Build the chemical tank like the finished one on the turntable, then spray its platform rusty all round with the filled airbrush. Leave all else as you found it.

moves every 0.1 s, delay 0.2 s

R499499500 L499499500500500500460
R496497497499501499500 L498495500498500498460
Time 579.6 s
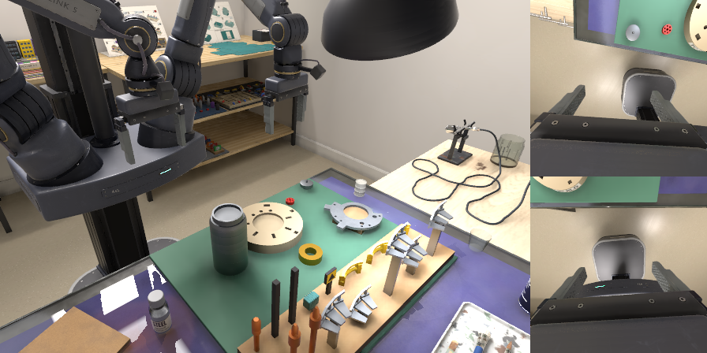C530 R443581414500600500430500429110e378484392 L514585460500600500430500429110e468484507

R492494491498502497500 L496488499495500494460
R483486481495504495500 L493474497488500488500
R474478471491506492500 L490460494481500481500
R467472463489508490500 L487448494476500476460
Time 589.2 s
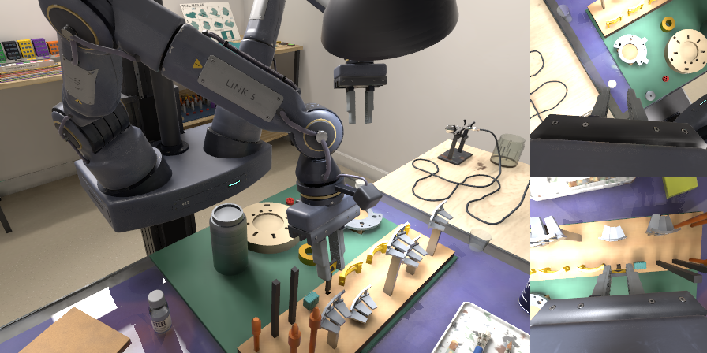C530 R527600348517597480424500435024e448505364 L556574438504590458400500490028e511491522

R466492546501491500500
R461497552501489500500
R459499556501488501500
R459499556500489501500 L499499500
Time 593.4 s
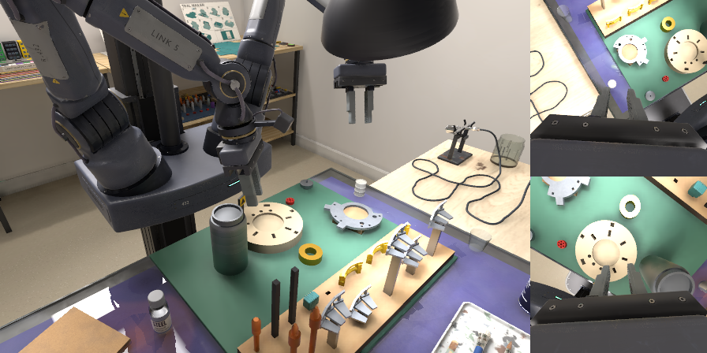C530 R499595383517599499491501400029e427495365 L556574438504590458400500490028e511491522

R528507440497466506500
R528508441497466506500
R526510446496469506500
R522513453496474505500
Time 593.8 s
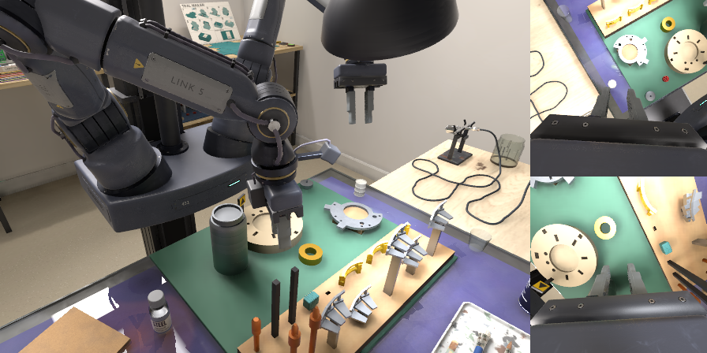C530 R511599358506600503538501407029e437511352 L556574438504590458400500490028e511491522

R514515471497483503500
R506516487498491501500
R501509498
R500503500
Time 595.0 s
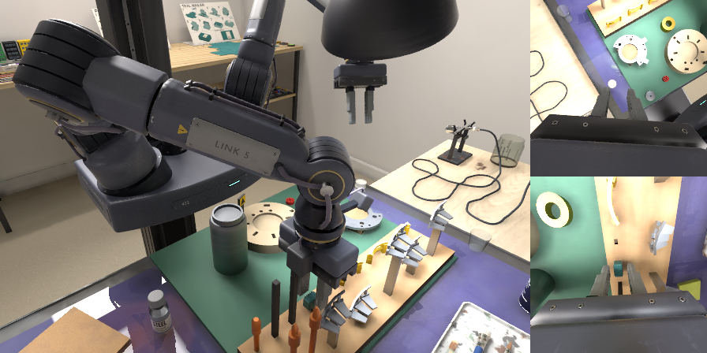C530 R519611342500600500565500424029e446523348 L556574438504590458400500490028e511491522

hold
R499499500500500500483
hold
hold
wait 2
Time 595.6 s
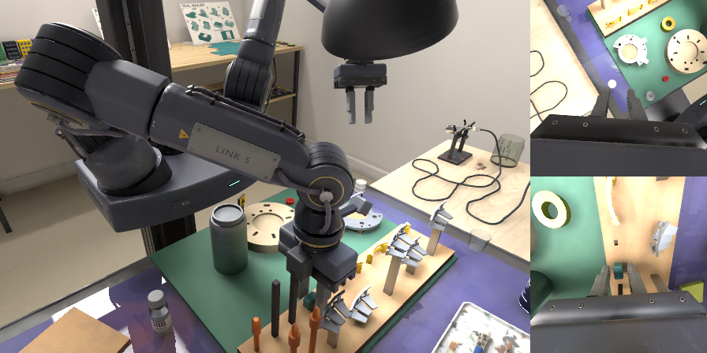C530 R519612342500600500565500424026e446524348 L556574438504590458400500490028e511491522

hold
R499498501
R499495500e498502498
R499492500
R499490500
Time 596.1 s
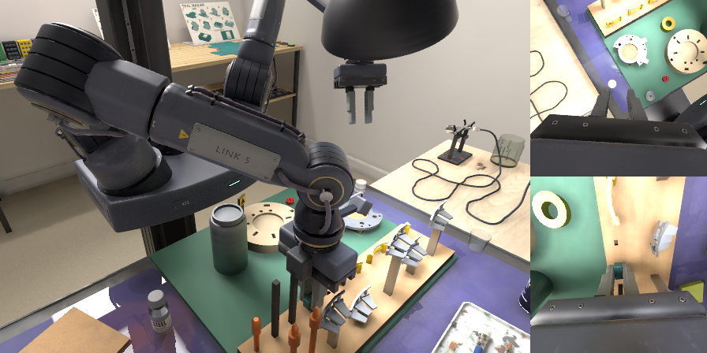C530 R519612342500600500565500424013e446524347 L556574438504590458400500490028e511491522

R500489501
R499492501
R499496500
hold
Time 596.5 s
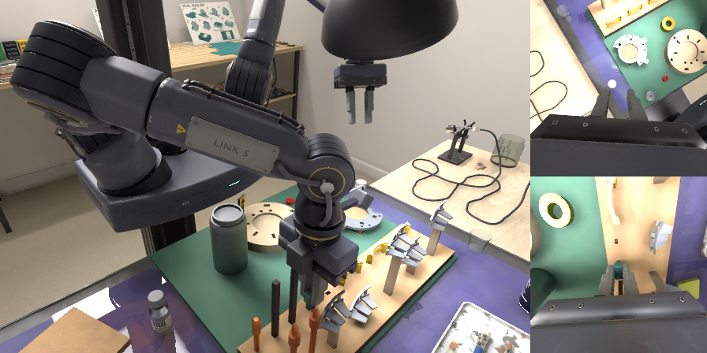C530 R519608342500600500565500424013e445523348 L556574438504590458400500490028e511491522

hold
R499492501
R498485504500501500500
R496481515500504500500
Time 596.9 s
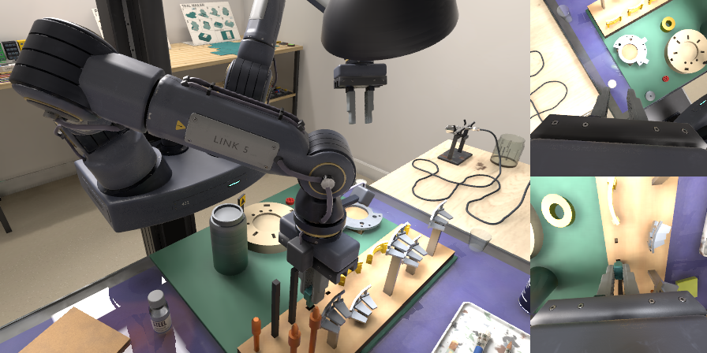C530 R519607342500600500565500424013e445522348 L556574438504590458400500490028e511491522

R492483529500508500500
R488488545500512500500
R485495556500515500500
R483500562500517501500
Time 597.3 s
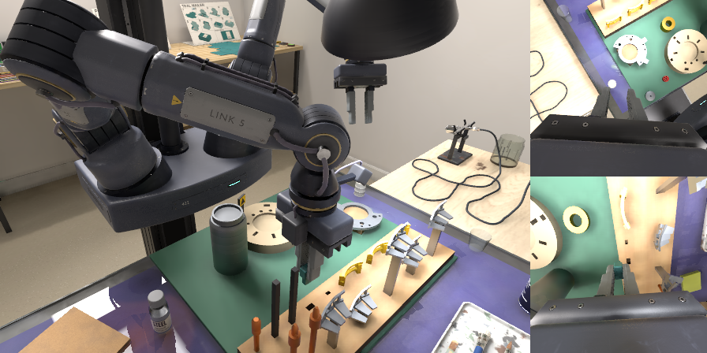C530 R517600352500600500557500418013e443515352 L556574438504590458400500490028e511491522

R484501562500517501500e502482517
R484501560500517500500
R483500562501518500500
R483500562501518500500
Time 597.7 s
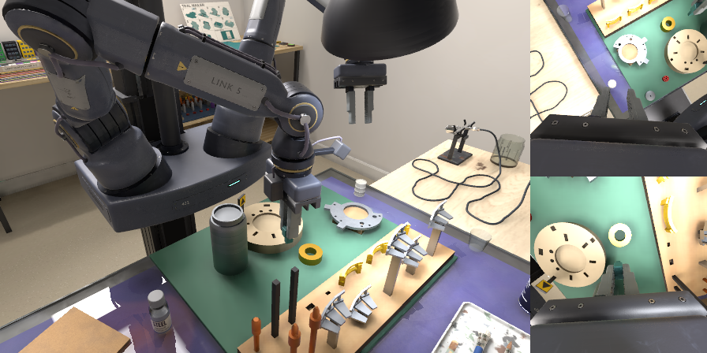C530 R510601377500600499536499407013e443506359 L556574438504590458400500490028e511491522

R484501560501517501500
R486502556500515501500
R487504549500514500500
R491508531500509500500
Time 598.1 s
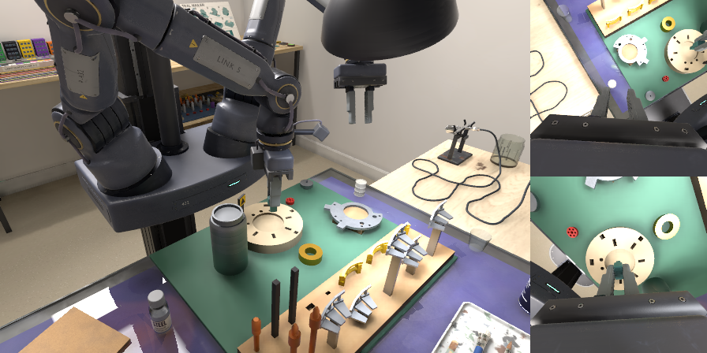C530 R504601402499600499513500401013e447500370 L556574438504590458400500490028e511491522

R495511514501504500500
R498509504501501500500e506506497
R498505501
R499502500
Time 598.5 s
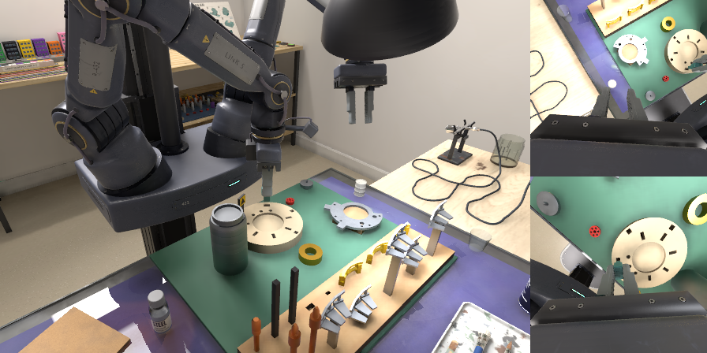C530 R502605410499600500505500400013e451499374 L556574438504590458400500490028e511491521

hold
hold
hold
R499501500
R499502500500500499500
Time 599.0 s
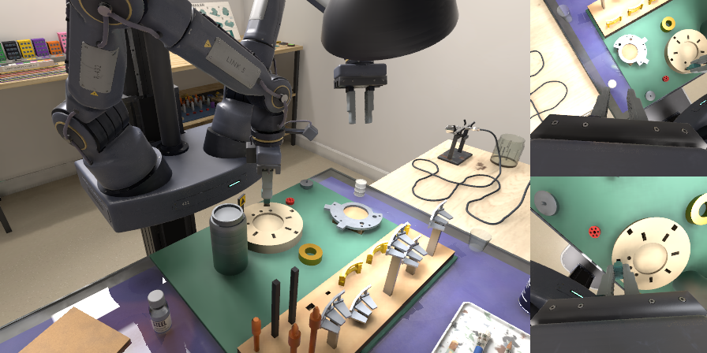C530 R502606410499600500505500400013e452500373 L556574438504590458400500490028e511492522

R499504500
R498505500
R498507500
R499509500
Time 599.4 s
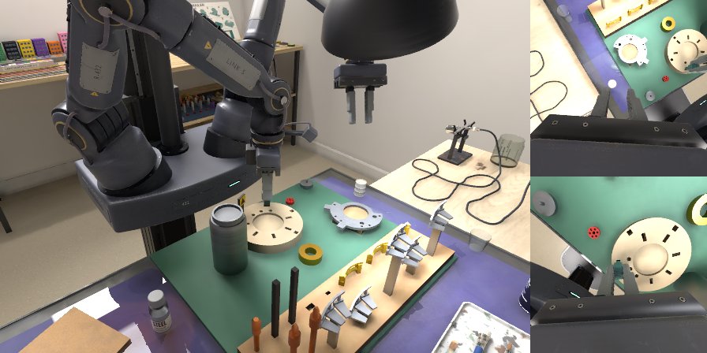C530 R502608410499600500505500400013e452500373 L556574438504590458400500490028e511492522

R499511500
R499510500
R498506500
hold
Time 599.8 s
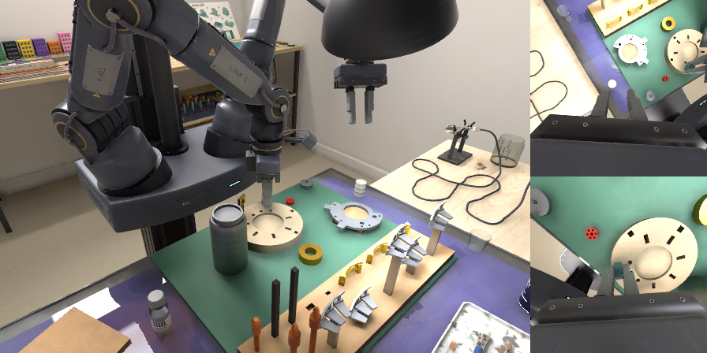C530 R502612410499600500505500400013e455502373 L556574438504590458400500490028e511492522

R499501500
hold
R499501500500500500508
hold
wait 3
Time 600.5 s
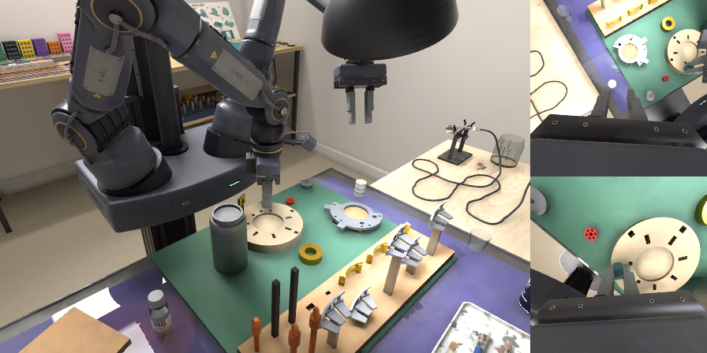C530 R502612410499600500505500400018e455502373 L556574438504590458400500490028e511492522

hold
R499498500
R499492500
R499483499
R502472493500498499500
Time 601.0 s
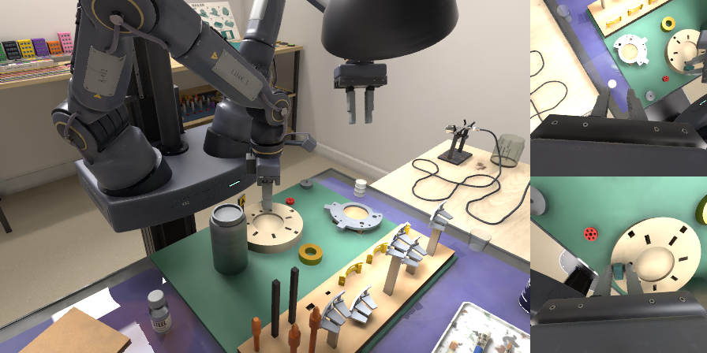C530 R502611410499600500505500400021e455502373 L557574438504590458400500490028e511492522

R507467484500496500519
R515476467500491500500
R523488452500487500500
R527496443500486500500e499520474
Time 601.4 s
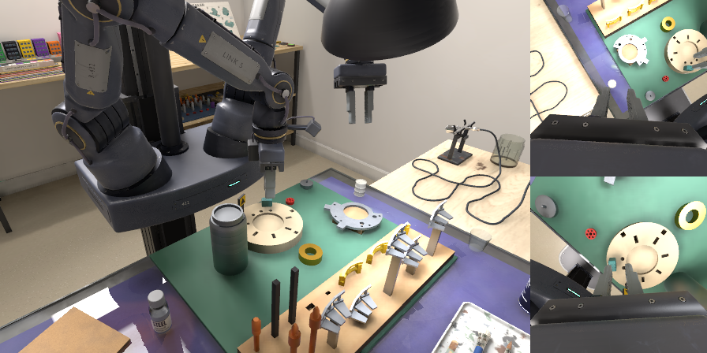C530 R505600403500600500511500401021e448499371 L556574438504590458400500490028e511492522

R528497441500485500500
R528497441500485500500
R527497442499485499500
R528496443499485499500
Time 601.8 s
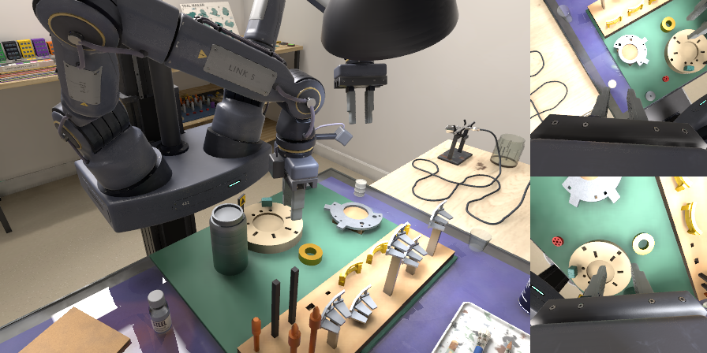C530 R517599380499600501531501405040e448508361 L556574438504590458400500490028e511492522

R527496443499484499500
R528497443500485500500
R527497443500485500500e520532490
R526499447499486499500e522533494 Le502500500
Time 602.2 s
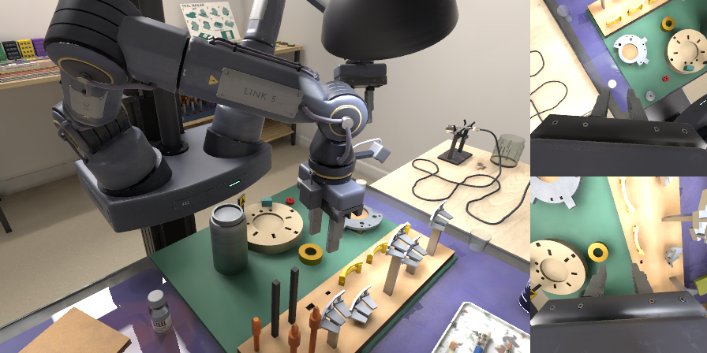C530 R529598357500600500551501414040e453518356 L556574438504590458400500490028e511492522

R523501453499487499500
R515505470499492499500
R507508487499496499500
R502506497
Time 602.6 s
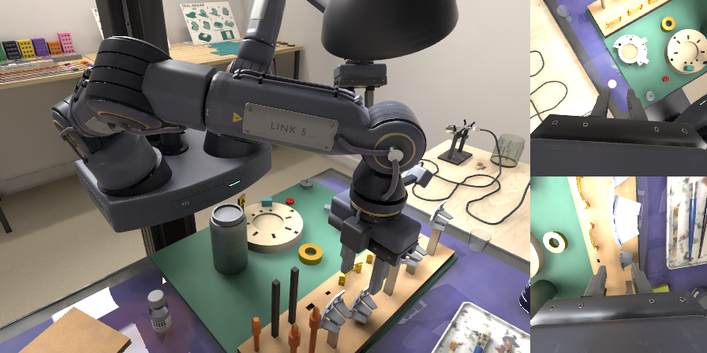C530 R538599338500600501564501423040e462530354 L557574438504590458400500490028e511492522

R500503500
hold
R499499501500500500500
R499499500
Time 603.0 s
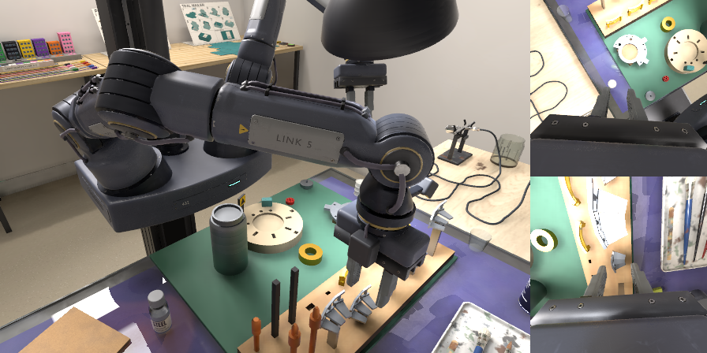C530 R538601337500600500565500424040e462531354 L556574438504590458400500490028e511492522

hold
R499500500
R499505501
R499511501
R499519500
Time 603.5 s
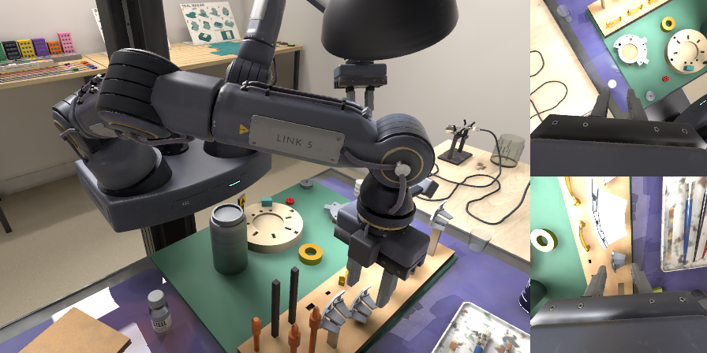C530 R539601337500600500565500424040e463532354 L556574438504590458400500490028e511492522

R499523500
R498522500
R499515500
R499507500
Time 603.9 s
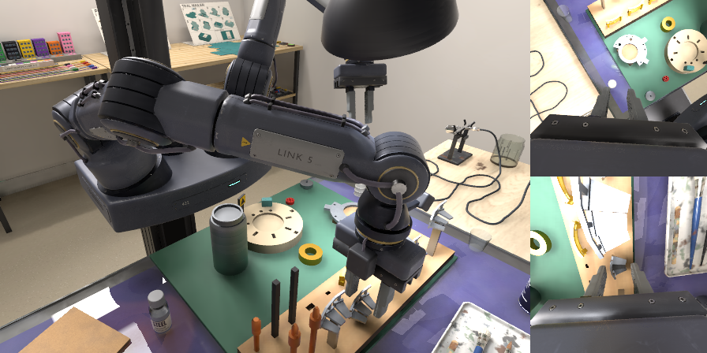C530 R539609337500600500565500424040e463535353 L556574438504590458400500490028e511492522

hold
hold
R499499501500500500484
hold
